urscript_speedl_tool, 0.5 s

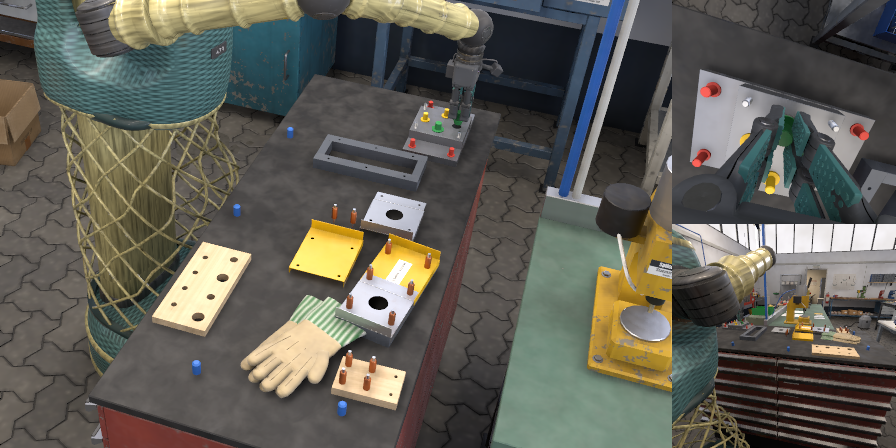R 389 1130 1896, 0 100 -1, -31 -1 -95, 12. Base. Camera 1214, 4 62 78, 100 -7 0

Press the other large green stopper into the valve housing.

speedl(in_tool([-0.002, 0.007, 0.001, 0.00, 0.00, 0.00]), a=5)
rq_move(255)
set_base([0.000, 0.000, 0.000])
